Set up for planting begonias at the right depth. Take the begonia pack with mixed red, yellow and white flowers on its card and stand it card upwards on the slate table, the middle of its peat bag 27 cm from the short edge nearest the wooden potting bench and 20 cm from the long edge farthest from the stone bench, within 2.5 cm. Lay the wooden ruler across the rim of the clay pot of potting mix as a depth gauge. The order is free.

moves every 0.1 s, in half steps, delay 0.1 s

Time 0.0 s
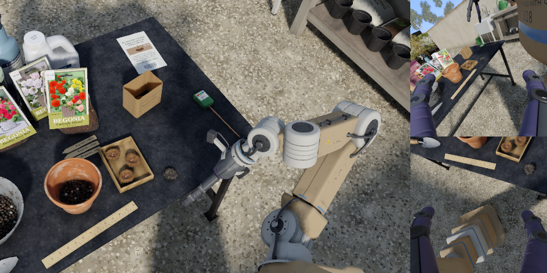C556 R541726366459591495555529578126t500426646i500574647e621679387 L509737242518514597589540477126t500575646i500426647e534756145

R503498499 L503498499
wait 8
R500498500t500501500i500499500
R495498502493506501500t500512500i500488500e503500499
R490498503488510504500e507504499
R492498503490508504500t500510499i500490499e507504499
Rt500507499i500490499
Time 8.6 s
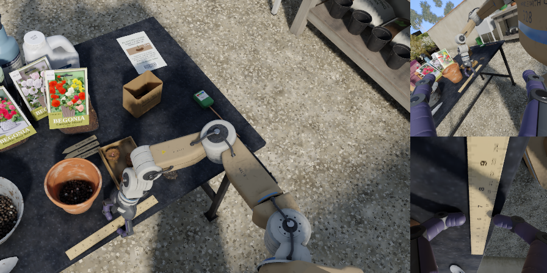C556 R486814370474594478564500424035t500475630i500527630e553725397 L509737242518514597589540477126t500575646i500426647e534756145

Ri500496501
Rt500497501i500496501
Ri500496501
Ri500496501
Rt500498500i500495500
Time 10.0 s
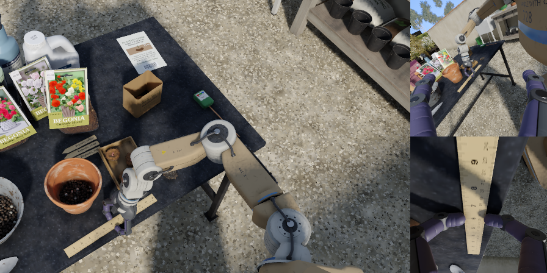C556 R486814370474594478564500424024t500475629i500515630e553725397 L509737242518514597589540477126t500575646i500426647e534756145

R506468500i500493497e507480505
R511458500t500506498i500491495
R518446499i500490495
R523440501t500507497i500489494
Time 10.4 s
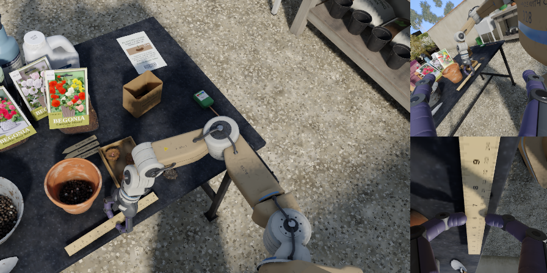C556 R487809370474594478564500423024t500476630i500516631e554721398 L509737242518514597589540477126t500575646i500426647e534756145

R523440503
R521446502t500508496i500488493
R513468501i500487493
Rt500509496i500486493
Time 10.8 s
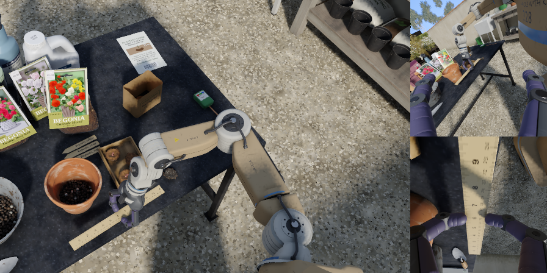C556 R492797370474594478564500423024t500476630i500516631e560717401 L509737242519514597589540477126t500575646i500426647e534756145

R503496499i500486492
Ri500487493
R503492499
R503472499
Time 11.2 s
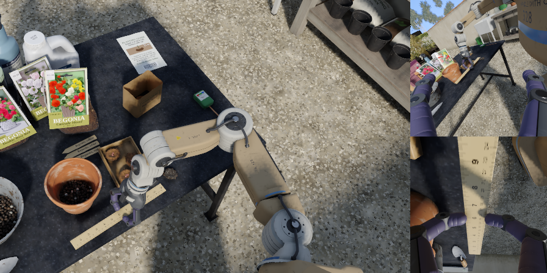C556 R492796371474594478564500423024t500476631i500516631e560716401 L509737242519514597589540477126t500575646i500426647e534756145

R501444498
R501418498
R498406499500502500500t500510495i500486492
R490420504500514500500t500512494i500483490
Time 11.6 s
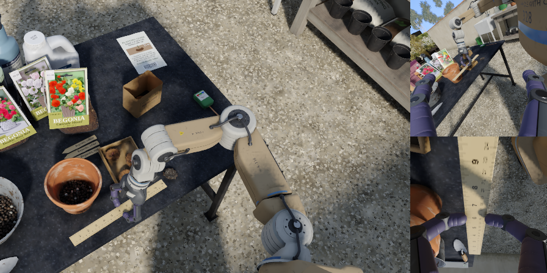C556 R492787371474594478564500423024t500476631i500516631e561713401 L509737242519514597589540477126t500575646i500426647e534756145

R478446511501526498500t500513493i500481488e482466491
R468470515501532498500t500514492i500479487e477470488
R465488518500534500500t500515492
R465496516500536500500
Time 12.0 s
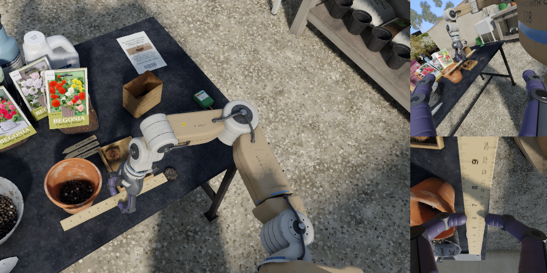C556 R488775373471594482552500415023t500476631i500516631e559707400 L509737242518514597589540477126t500575646i500426647e534756145

R467498517500538500500t500511494i500484491
R467498517502536501500t500509495i500487493
R467498517502536501500
R467498517501536503500
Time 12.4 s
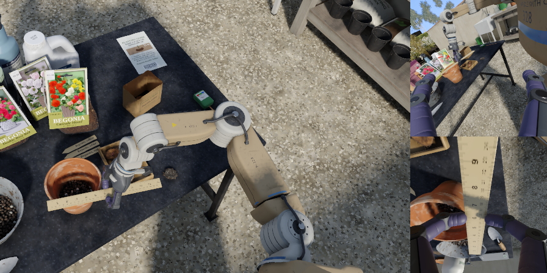C556 R480775377468594490528500404023t500476631i500516631e554706397 L509737242518514597589540477126t500575646i500426647e534756145

R465498518499538502500
R465496518500536500500
R465496516502536501500
R467498517502538501500
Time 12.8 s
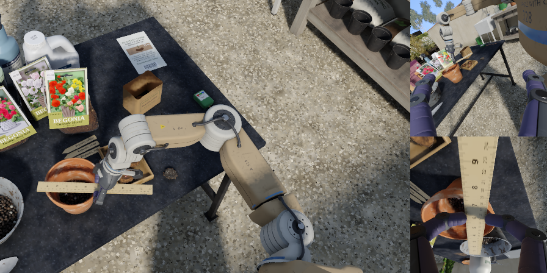C556 R472775381466594498503499400023t500476631i500516631e548706394 L509737242518514597589540477126t500575646i500426647e534756145

R467498517502536501500
R467498519502536501500
R465496518502536501500t500510495i500486493
R465496516502536501500t500512494i500484491
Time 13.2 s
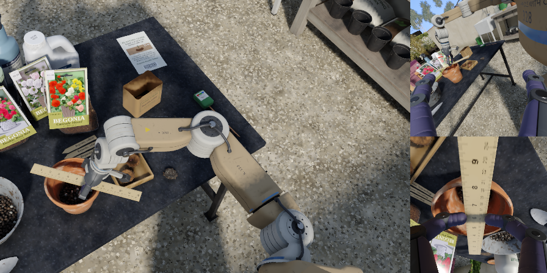C556 R465775385468594508477500403023t500476631i500516631e540705388 L509737242518514597589540477126t500575646i500426647e534756145

R468500515501534503500t500513493i500481489
R476514512501528503500t500515492i500479487
R483528510502520501500t500514492i500480488
R491532505500510500500t500512493i500482490
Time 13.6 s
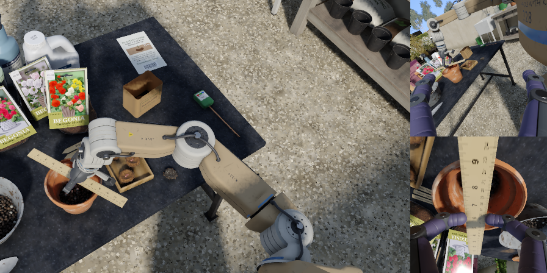C556 R458776388470594515454500411023t500476631i500516631e532706380 L509737242518514597589540477126t500575646i500426647e534756145

R499526502500504500500t500509495i500487493
R504514500
hold
hold
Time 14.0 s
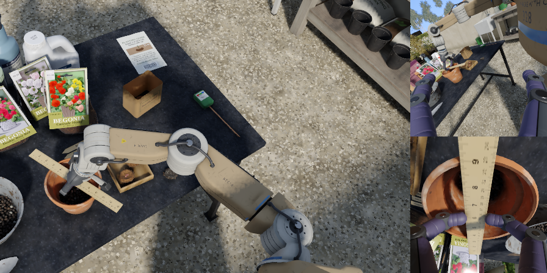C556 R457782389471594517450500413023t500476631i500516631e530709377 L509737242518514597589540477126t500575646i500426647e534756145

R503498499t500507496i500490495
Rt500502499i500496499
Rt500499500i500501500
Rt500497500i500503500
Rt500494500i500506500
Rt500491500i500514500
Rt500496500
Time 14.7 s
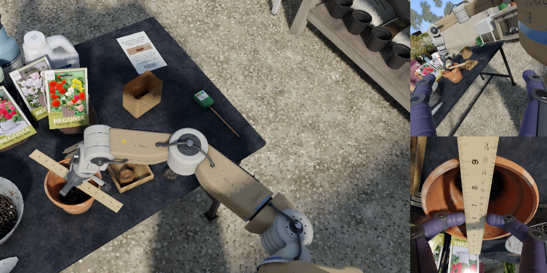C556 R457782389471594517450500413029t500473631i500518631e530709378 L509737242518514597589540477126t500575646i500426647e534756145

hold
Ri500503499
Rt500501499
hold
Rt500501500
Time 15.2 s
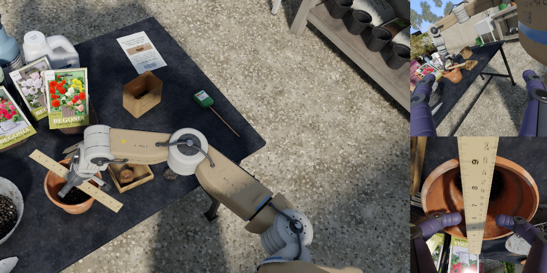C556 R457782389471594517450500413044t500469630i500530630e530709378 L509737242518514597589540477126t500575646i500426647e534756145

hold
R504496500t500497502i500505505
R504486500t500493509i500516516
R503472499501500503500t500478515i500524515
R505460498502500505500t500469513i500534509
R509452495503500508500t500469507i500527503
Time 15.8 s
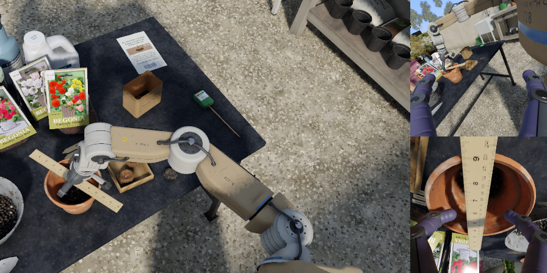C556 R457779389470594518450500413080t500454643i500550646e530708378 L509737242518514597589540477126t500575646i500426647e534756145

R515452491506500511500t500480502i500518500e525474523
R516456492509500515500t500489499e528478526
R513474494507500509500t500495499e519490516
Re503500503
